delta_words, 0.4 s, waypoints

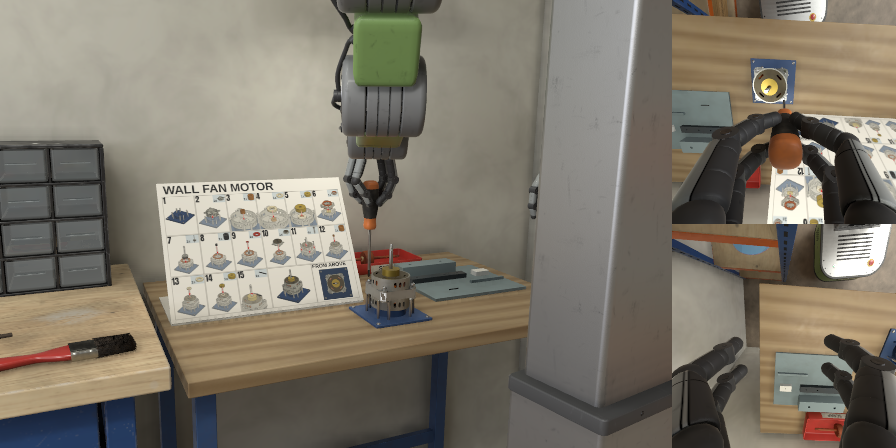R 492 215 1299, 0 100 0, -87 -1 -49, 90, tips 18 -53 146, 18 53 147, -18 53 147, -18 -53 147. L 74 179 1221, 0 100 0, -91 0 -42, 7, tips 19 13 146, 18 -11 146, -18 -10 146, -18 12 146. Base. Camera 423, 0 19 98, 100 -1 0

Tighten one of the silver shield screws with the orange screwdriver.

R right 0 open 1t500500500i500500500m500501500r500500500 L right 1 ccw 49 close 7t499490496i503517492m503517491r503479489 B500500500
